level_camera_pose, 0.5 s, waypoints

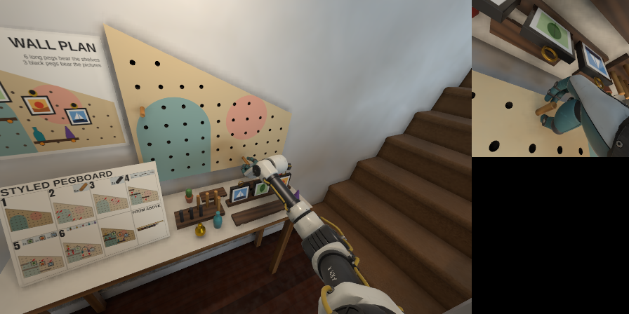R 93 477 727, -40 2 91, -22 97 -12, 27, tips 15 26 124, 24 68 125, 6 67 125, -10 41 63, -22 40 55. Base. Head -40 26. Camera 647, 4 52 85, 100 -7 0
R523619432460502591478597488027t500500500i500500500m500500500r500500500l500500500 B500500500 E500500

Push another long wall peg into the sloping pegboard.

R528619421465508594471594481027t500500501r500500502l500500504
